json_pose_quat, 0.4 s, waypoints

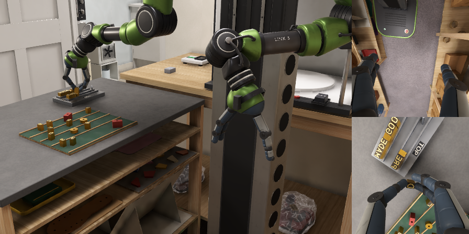R 115 -670 90, -8 -19 -98, -73 68 -8, 10, tips 0 -15 145, 12 11 146, -12 15 147. L 224 189 139, 0 0 -100, 0 100 0, 126, tips 0 75 145, 12 -74 147, -12 -74 147. Base. Camera 955 643 533, -69 -63 -36, -68 74 0
{"right": {"position": [0.115, -0.670, 0.090], "rotation": [0.074, 0.395, -0.913, 0.073], "gripper": 0.010, "thumb": [0.000, -0.015, 0.145], "index": [0.012, 0.011, 0.146], "middle": [-0.012, 0.015, 0.147]}, "left": {"position": [0.224, 0.189, 0.139], "rotation": [0.001, 0.002, 1.000, -0.001], "gripper": 0.126, "thumb": [0.000, 0.075, 0.145], "index": [0.012, -0.074, 0.147], "middle": [-0.012, -0.074, 0.147]}, "base": [0.000, 0.000, 0.000]}

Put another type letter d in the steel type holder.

{"right": {"position": [0.035, -0.775, 0.090], "rotation": [0.093, 0.199, -0.972, 0.085], "gripper": 0.000, "thumb": [0.000, -0.012, 0.144], "index": [0.012, 0.011, 0.145], "middle": [-0.012, 0.010, 0.146]}}
